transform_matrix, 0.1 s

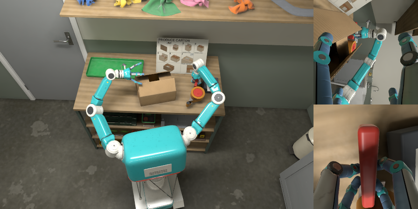R 524 -450 85, 5 -8 -100, -95 -32 -2, 27, tips 0 -17 120, 23 0 122, 0 24 122, -18 0 123. L 534 -6 277, 0 -98 -20, 71 -15 69, 126, tips 0 73 124, 73 0 123, 0 -72 124, -73 0 123. Base. Camera -605 119 1642, 53 -11 -84, -21 -98 0
right matrix: 0.318 -0.947 0.050 0.524 -0.944 -0.321 -0.076 -0.450 0.088 -0.023 -0.996 0.085; gripper: 0.027; thumb: 0.000 -0.017 0.120; index: 0.023 0.000 0.122; middle: 0.000 0.024 0.122; ring: -0.018 0.000 0.123
left matrix: 0.706 0.708 -0.004 0.534 0.140 -0.145 -0.979 -0.006 -0.694 0.691 -0.202 0.277; gripper: 0.126; thumb: 0.000 0.073 0.124; index: 0.073 0.000 0.123; middle: 0.000 -0.072 0.124; ring: -0.073 0.000 0.123
base: 0.000 0.000 0.000

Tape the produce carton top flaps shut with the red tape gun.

right matrix: 0.324 -0.911 0.257 0.524 -0.930 -0.356 -0.090 -0.441 0.173 -0.210 -0.962 0.125; gripper: 0.012; thumb: 0.000 0.009 0.102; index: -0.019 0.000 0.088; middle: 0.000 -0.016 0.091; ring: 0.022 0.000 0.085
left matrix: 0.706 0.708 -0.004 0.535 0.140 -0.145 -0.979 -0.007 -0.694 0.691 -0.201 0.252; index: 0.072 0.000 0.123; ring: -0.073 0.000 0.124
